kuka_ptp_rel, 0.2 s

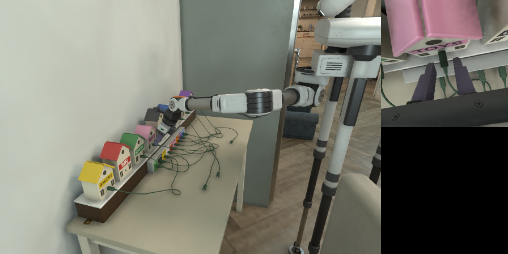R joints -63 97 102 85 -84 -51 -28, 889 215 125, 51 1 -86, 3 -100 0, 28. Torso joints 667. Base. Camera 381 1132 642, 32 -86 -40, -94 -33 -3

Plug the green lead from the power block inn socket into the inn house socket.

PTP_REL {A1 -3.68, A2 3.70, A3 0.95, A4 8.30, A5 3.63, A6 -0.72, A7 -12.80}
SET_torso({t1 -0.8})
